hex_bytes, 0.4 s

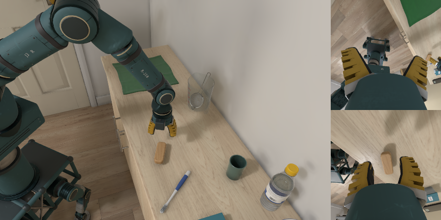R -6 689 600, 0 100 1, 99 0 -16, 56. L -395 370 991, 0 100 0, 91 0 -42, 87. Camera 790, 1 69 72, 100 -1 0

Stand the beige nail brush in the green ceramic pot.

7EC7FE80E7EC7F47E15FB7FF801800800800800009
